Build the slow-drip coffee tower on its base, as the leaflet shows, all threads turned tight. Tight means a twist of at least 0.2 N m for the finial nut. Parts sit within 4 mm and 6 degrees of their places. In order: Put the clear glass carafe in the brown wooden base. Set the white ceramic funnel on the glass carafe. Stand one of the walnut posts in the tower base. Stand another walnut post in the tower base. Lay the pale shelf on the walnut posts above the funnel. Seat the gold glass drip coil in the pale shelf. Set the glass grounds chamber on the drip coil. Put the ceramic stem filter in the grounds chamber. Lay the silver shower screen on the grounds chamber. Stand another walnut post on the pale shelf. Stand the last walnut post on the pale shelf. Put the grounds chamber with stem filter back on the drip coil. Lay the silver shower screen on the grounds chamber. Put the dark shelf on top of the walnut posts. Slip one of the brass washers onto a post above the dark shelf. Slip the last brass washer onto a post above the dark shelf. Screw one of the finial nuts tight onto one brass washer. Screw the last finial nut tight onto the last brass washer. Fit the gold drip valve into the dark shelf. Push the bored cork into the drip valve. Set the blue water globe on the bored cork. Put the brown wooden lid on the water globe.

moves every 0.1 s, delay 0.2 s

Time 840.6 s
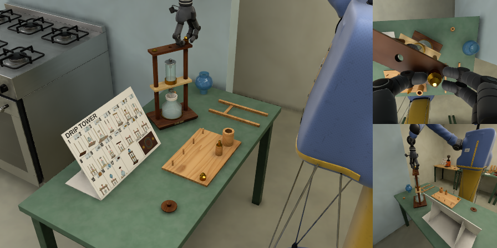C534 R505683686500600500552500585028t500474659i515524660m485525661e605547685

R501499499500457500500e498504502
R500499499500474500500
R500498498500491500500
hold
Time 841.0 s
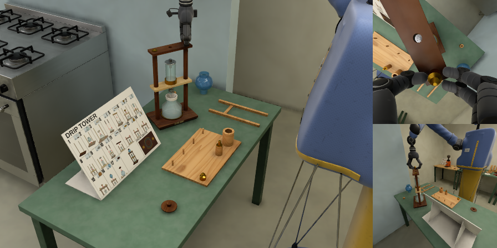C534 R505683686500600500491500600028t500474659i515524660m485525661e604546685

hold
Rt500506500i500495500m500494500e500508505
Ri500490500m500489500
R501499499i500495500m500494500e501512508
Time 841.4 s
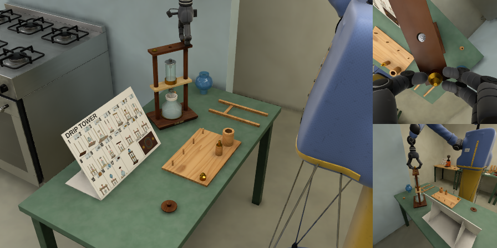C534 R505683686500600500488500599028t500474659i515524660m485525661e604546684

Rt500499500i500495500m500494500e501514509
R501499500t500500499i500499499m500499499
R501499499500504500500t500503497i500497498m500497498e501512508
R501498498500521500500t500507496i500496497m500496497
